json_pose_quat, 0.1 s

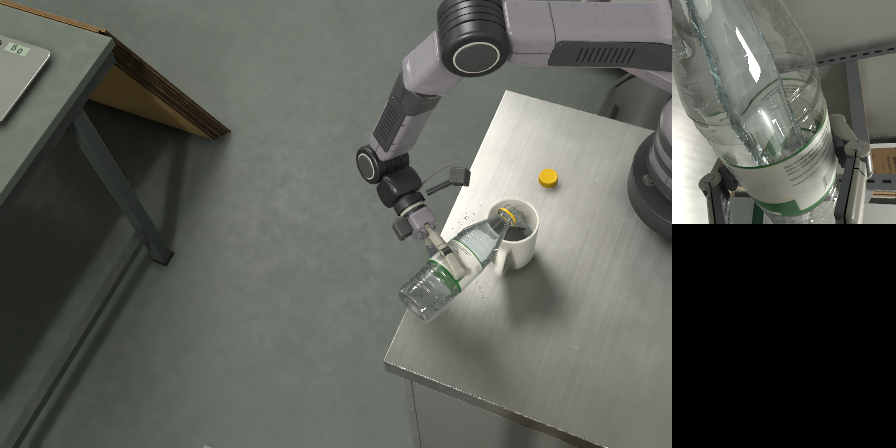R 391 -179 114, 36 90 -26, 8 25 97, 58. Camera 825 152 1230, -31 -40 -86, -64 76 -12
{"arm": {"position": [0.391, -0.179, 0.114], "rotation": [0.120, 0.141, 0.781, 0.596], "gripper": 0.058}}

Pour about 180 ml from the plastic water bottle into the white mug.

{"arm": {"position": [0.390, -0.179, 0.115], "rotation": [0.124, 0.139, 0.780, 0.598], "gripper": 0.053}}
